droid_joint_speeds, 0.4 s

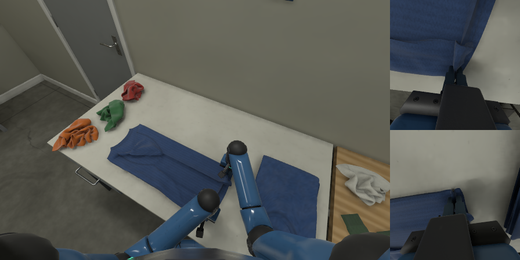R joints -7 6 94 0 -100 36, 470 -169 837, 0 0 -100, -49 -87 0, 8. L joints -53 -5 106 0 -101 23, 273 -47 836, 0 0 -100, -50 -86 0, 8. Torso joints 735. Base. Head 0 52. Camera 103 0 1655, 62 0 -79, 0 -100 0

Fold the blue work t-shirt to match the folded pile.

[-0.03, -0.04, 0.30, 0.04, -0.10, 0.04, 0.95, 0.03, -0.08, 0.33, -0.04, -0.13, -0.03, 0.93, 0.001, 0.000, 0.000, 0.000, 0.00, 0.00]
